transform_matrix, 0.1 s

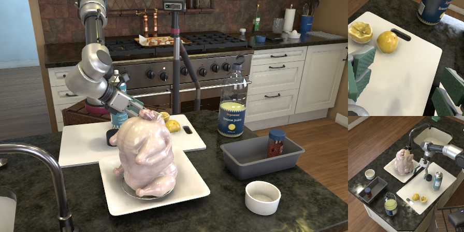R 606 352 133, -62 48 -62, 61 79 1, 88. Camera 1452 833 579, -83 -36 -43, -40 92 1
matrix: -0.496 0.607 -0.621 0.606 0.371 0.795 0.481 0.352 0.785 0.008 -0.619 0.133; gripper: 0.088

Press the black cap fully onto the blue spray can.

matrix: -0.539 0.513 -0.668 0.641 0.320 0.858 0.401 0.308 0.779 0.002 -0.627 0.129
